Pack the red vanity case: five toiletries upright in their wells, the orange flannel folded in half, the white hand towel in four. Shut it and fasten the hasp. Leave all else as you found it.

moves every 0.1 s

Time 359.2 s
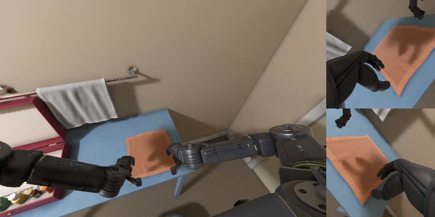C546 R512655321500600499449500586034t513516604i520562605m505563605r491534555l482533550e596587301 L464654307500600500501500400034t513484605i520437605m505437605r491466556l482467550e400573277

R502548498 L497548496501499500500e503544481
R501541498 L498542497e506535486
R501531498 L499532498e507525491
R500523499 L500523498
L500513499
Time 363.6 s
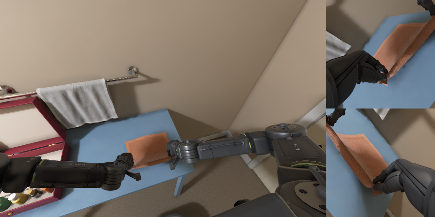C546 R510655328500600500448500585000t513529606i522539604m503540605r492536547l482535543e594587303 L461655313500600500502500400000t512466605i522456606m503456605r491464547l482465542e398576274

R493437528 L490437527e488452505
R492436528 L489437526e489452502
R491436526 L488437526e490454499
R486437522 L483438521e486454492
R478439516 L475439515500499500500
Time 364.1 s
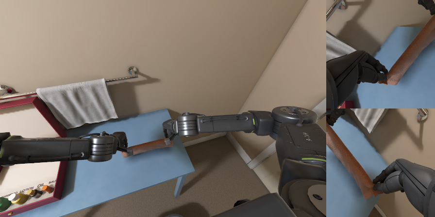C546 R505630339500600500448500585000t513529606i522539605m503540605r492536547l482535543e593575309 L456630324500600500502500400000t512466605i522456606m503456605r491464547l482465542e393557274

R467444506 L465444505
R457451495e461481529 L455451495
R449458486e452474532 L448459485
R445465479e444465532 L444465478
R444469475e439455529 L442470474
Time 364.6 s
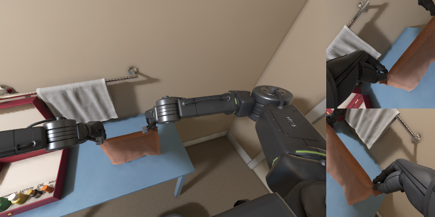C546 R486612336500600500448500585000t513529606i522539605m503540605r492536547l482535543e578566321 L437612321500600500503500400000t512466605i522456606m503456605r491464547l482465542e381545257

R444472474e436450522 L442472473e474492430
R445473474e434446515 L443474473e480497431
R447474475500499500500e435445507 L445474474
R453477477e442448500 L451477476
R463482481e452456495 L461481480
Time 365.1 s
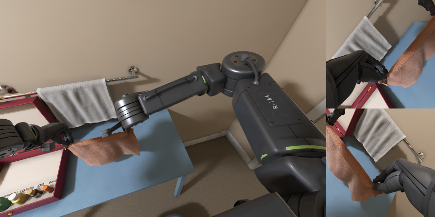C546 R464602326500600500447500585000t513529606i522539605m503540605r492536547l482535543e551545327 L415602311500600500503500400000t512466605i522456606m503456605r491464547l482465542e373544229

R476487487e467469494 L474487486
L487492493
R498496498
L500498499
hold
